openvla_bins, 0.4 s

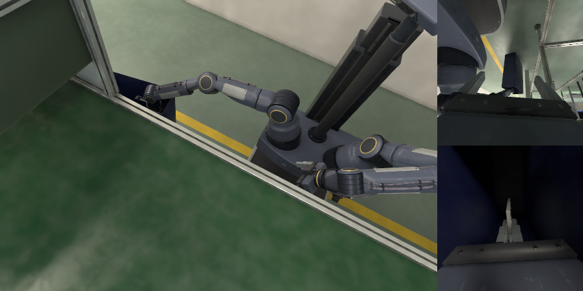R -355 -141 1439, -12 50 86, 26 -82 51, 6. L 262 108 928, -54 0 84, -68 59 -44, 110. Camera 1503, 12 -50 -86

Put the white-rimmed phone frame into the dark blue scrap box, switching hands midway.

129 123 120 128 128 128 66 128 128 128 128 128 128 255
